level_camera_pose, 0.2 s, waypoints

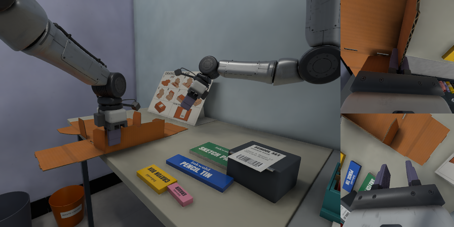R 65 130 695, -53 85 -2, 8 7 99, 40. L -177 210 514, 0 100 1, 69 1 -72, 3. Base. Camera 260, 0 23 97, 100 -1 0
R516533424447585498508507599040 L456553378500600501569501428003 B500500500

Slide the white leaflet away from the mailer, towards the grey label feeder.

R521534427440580503521512597040 L456553378500600500569500428000
